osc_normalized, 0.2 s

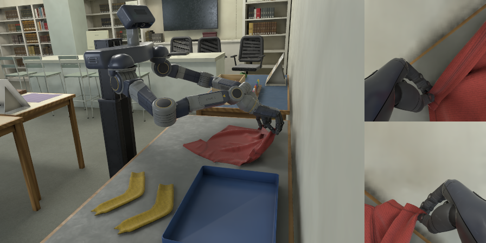R 744 -127 150, 33 6 -94, 93 16 33, 0, tips 15 39 124, 21 50 125, 7 50 126, -12 47 122, -28 49 109. L 672 225 33, 1 0 -100, -100 -1 -1, 2, tips 16 -35 125, 22 -51 126, 8 -51 127, -13 -47 121, -27 -49 109. Base. Camera 766 -1325 599, -33 89 -32, 94 33 -5

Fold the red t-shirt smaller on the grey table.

[0.040, 0.003, -0.021, 0.001, -0.002, 0.006, 1.00, 0.000, 0.000, 0.000, 0.000, 0.000, 0.000, 0.000, 0.000, 0.000, 0.000, 0.000, 0.000, 0.000, 0.000, 0.000, 0.031, 0.004, -0.027, -0.003, 0.018, -0.001, 1.00, 0.000, 0.000, 0.000, 0.000, 0.000, 0.000, 0.000, 0.000, 0.000, 0.000, 0.000, 0.000, 0.000, 0.000, 0.000, 0.000, 0.000, 0.000]
